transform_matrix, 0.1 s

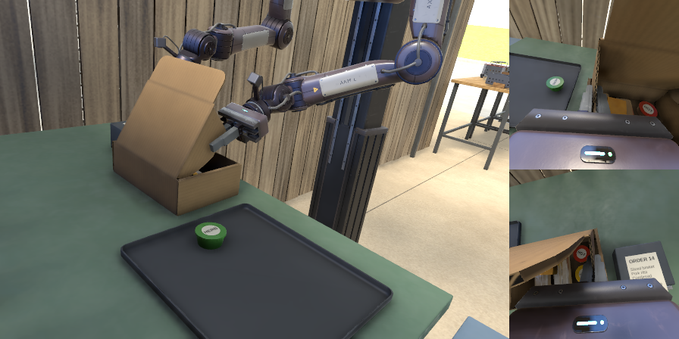R 500 -150 147, 60 9 -79, 7 -100 -6, 2. L 465 80 137, 90 18 -39, 21 -98 4, 6. Base. Camera 866 729 408, -58 -72 -39, -80 58 11
right matrix: 0.796 0.069 0.601 0.500 0.019 -0.996 0.089 -0.150 0.605 -0.060 -0.794 0.147; gripper: 0.002
left matrix: 0.374 0.213 0.903 0.465 0.123 -0.976 0.180 0.080 0.919 0.044 -0.391 0.137; gripper: 0.006
base: 0.000 0.000 0.000

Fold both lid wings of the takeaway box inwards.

right matrix: 0.718 0.100 0.689 0.494 0.050 -0.994 0.093 -0.153 0.695 -0.033 -0.719 0.132; gripper: 0.000
left matrix: 0.241 0.182 0.953 0.461 0.076 -0.983 0.169 0.080 0.968 0.032 -0.250 0.124; gripper: 0.000
